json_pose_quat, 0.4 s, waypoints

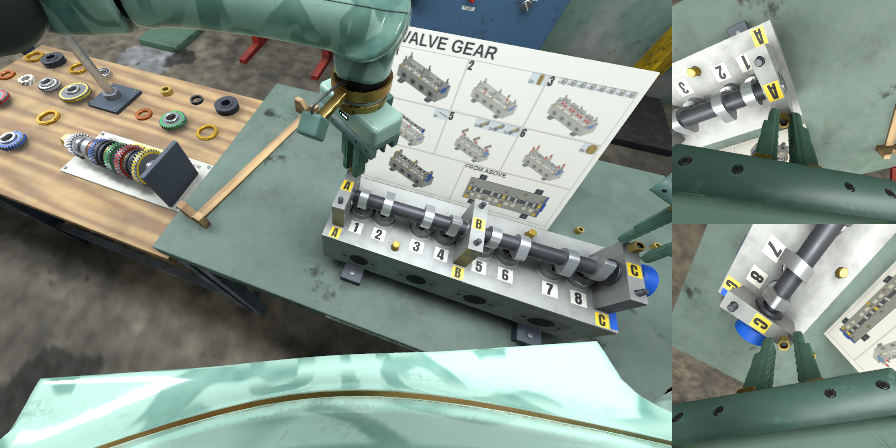R 275 -427 186, 0 1 -100, 89 45 0, 22. L 439 -50 185, 0 0 -100, 84 55 0, 12. Base. Head -3 61. Camera 146 -4 518, 49 -3 -87, -6 -100 0
{"right": {"position": [0.275, -0.427, 0.186], "rotation": [0.002, -0.525, -0.851, -0.002], "gripper": 0.022}, "left": {"position": [0.439, -0.050, 0.185], "rotation": [0.002, 0.477, 0.879, 0.001], "gripper": 0.012}, "base": [0.000, 0.000, 0.000], "head": [-0.060, 1.063]}

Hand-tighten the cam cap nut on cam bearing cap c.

{"right": {"position": [0.275, -0.427, 0.185], "rotation": [0.002, -0.447, -0.894, -0.002], "gripper": 0.001}, "left": {"position": [0.440, -0.052, 0.184], "rotation": [0.003, 0.806, 0.591, -0.001], "gripper": 0.000}, "base": [0.000, 0.000, -0.001]}
